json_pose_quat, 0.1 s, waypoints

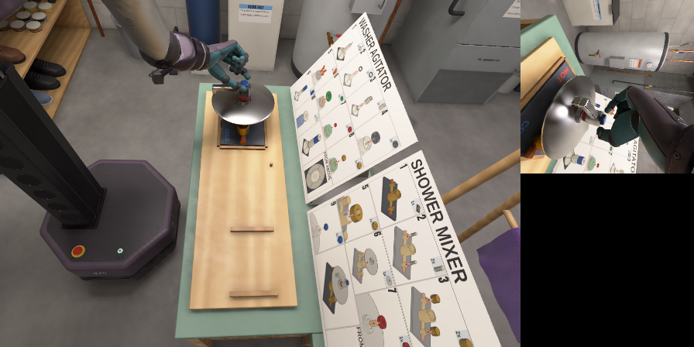R 535 28 152, 76 -16 -63, 20 98 -1, 19, tips 15 23 124, 15 71 125, 7 43 72, -10 40 64, -22 40 57. Base. Camera 506 -571 668, 10 53 -84, 100 -4 9
{"arm": {"position": [0.535, 0.028, 0.152], "rotation": [0.425, 0.091, 0.899, -0.046], "gripper": 0.019, "thumb": [0.015, 0.023, 0.124], "index": [0.015, 0.071, 0.125], "middle": [0.007, 0.043, 0.072], "ring": [-0.010, 0.040, 0.064], "little": [-0.022, 0.040, 0.057]}, "base": [0.000, 0.000, 0.000]}

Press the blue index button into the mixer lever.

{"arm": {"position": [0.533, 0.020, 0.167], "thumb": [0.015, 0.022, 0.124], "middle": [0.007, 0.043, 0.073], "ring": [-0.010, 0.040, 0.066], "little": [-0.022, 0.040, 0.058]}}
